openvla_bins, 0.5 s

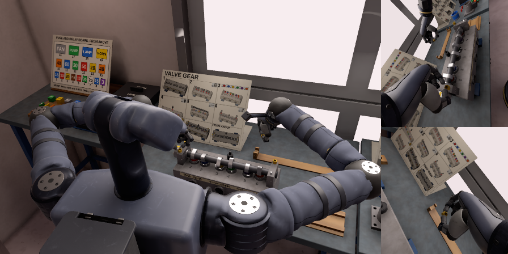R 272 41 1160, 9 80 59, -7 -59 81, 3, tips 18 34 106, 19 58 108, 7 45 62, -10 42 56, -22 41 51. L -40 78 1116, 8 81 58, -96 21 -16, 5, tips 17 -32 106, 18 -62 108, 6 -43 74, -10 -40 66, -22 -39 60. Base. Camera 874, -8 -81 -58

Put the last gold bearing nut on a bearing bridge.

121 160 37 125 98 106 0 128 128 128 128 128 128 128 128 128 128 128 128 128 128 128 129 126 128 135 188 170 14 128 128 128 128 128 128 128 128 128 128 128 128 128 128 128 128 128 128
